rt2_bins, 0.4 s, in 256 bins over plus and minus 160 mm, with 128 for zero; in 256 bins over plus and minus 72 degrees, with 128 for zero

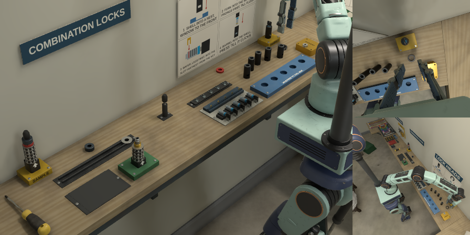R 492 -425 103, -1 0 -100, 0 -100 0, 44. Base. Camera -614 1270 1154, 57 -56 -60, -71 -71 0

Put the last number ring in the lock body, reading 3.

0 128 128 122 128 128 128 173 128 128 128
